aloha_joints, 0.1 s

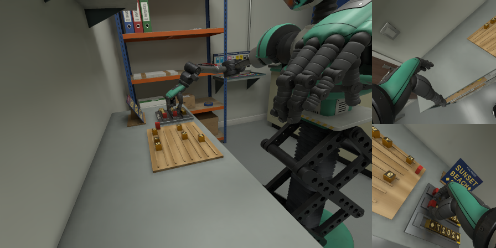R joints 47 65 -41 114 50 -67 38, 533 -277 43, 1 0 -100, 100 6 1, 4, tips 15 34 124, 15 62 125, 7 44 63, -10 43 56, -22 42 51. L joints 79 102 -46 129 91 -75 31, 401 360 235, 0 0 -100, -100 0 0, 96, tips 15 12 123, 21 -106 124, 4 -106 125, -12 -107 122, -28 -104 102. Torso joints 236. Camera 623 563 317, -15 -91 -37, -98 19 -8
[1.372, 1.784, -0.804, 2.246, 1.589, -1.306, 0.536, 1.00, 0.015, 0.012, 0.123, 0.021, -0.106, 0.124, 0.004, -0.106, 0.125, -0.012, -0.107, 0.122, -0.028, -0.104, 0.102, 0.819, 1.139, -0.718, 1.982, 0.881, -1.175, 0.662, 0.04, 0.015, 0.034, 0.124, 0.015, 0.062, 0.125, 0.007, 0.044, 0.063, -0.010, 0.043, 0.056, -0.022, 0.042, 0.051, 0.236]

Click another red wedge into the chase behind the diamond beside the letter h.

[1.369, 1.773, -0.801, 2.241, 1.582, -1.313, 0.540, 1.00, 0.015, 0.012, 0.123, 0.021, -0.106, 0.124, 0.004, -0.106, 0.125, -0.012, -0.107, 0.122, -0.028, -0.104, 0.102, 0.795, 1.136, -0.729, 1.968, 0.864, -1.149, 0.663, 0.00, 0.020, 0.071, 0.104, 0.023, 0.025, 0.104, 0.007, 0.045, 0.063, -0.010, 0.044, 0.055, -0.021, 0.042, 0.050, 0.235]
